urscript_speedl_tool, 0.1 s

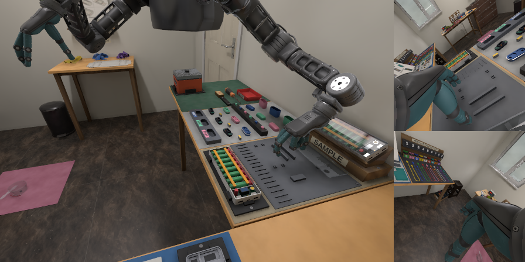R -456 118 611, 0 100 0, -69 0 -73, 96, tips 15 -12 123, 21 106 124, 4 106 125, -13 107 122. L 304 375 487, 0 100 -1, 97 1 25, 81, tips 15 2 124, 23 -95 126, 6 -95 125, -10 -40 66. Base. Camera 431, 0 53 85, 100 0 0

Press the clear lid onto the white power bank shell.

speedl(in_tool([0.000, 0.000, 0.000, 0.00, 0.00, 0.00]), a=5) # right
rq_move(0) # right
set_thumb([0.000, 0.000, 0.000]) # right
set_index([0.000, 0.000, 0.000]) # right
set_middle([0.000, 0.000, 0.000]) # right
set_ring([0.000, 0.000, 0.000]) # right
speedl(in_tool([-0.007, 0.213, 0.006, 0.00, 0.00, 0.00]), a=5) # left
rq_move(39) # left
set_thumb([0.000, 0.000, 0.000]) # left
set_index([0.000, 0.000, 0.000]) # left
set_middle([0.000, 0.000, 0.000]) # left
set_ring([0.000, 0.000, 0.000]) # left
set_base([0.000, 0.000, 0.00])
